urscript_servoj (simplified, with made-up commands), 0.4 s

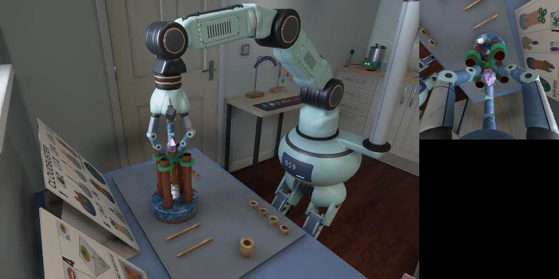R joints 1 39 52 0 80 56, 622 -9 216, 0 0 -100, 55 -84 0, 36, tips 0 -26 147, 22 13 146, -23 13 146. Torso joints 273. Base. Camera 896 515 509, -54 -72 -43, -80 60 1
servoj([0.0160, 0.6823, 0.9109, 0.0060, 1.4046, 0.9715])
rq_move(191)
set_thumb([0.000, -0.026, 0.147])
set_index([0.022, 0.013, 0.146])
set_middle([-0.023, 0.013, 0.146])
set_torso([0.273])
set_base([0.000, 0.000, 0.0000])

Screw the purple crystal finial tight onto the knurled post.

servoj([0.0168, 0.6850, 0.9062, 0.0082, 1.4098, 0.1028])
rq_move(190)
set_thumb([0.000, -0.025, 0.147])
set_index([0.023, 0.014, 0.147])
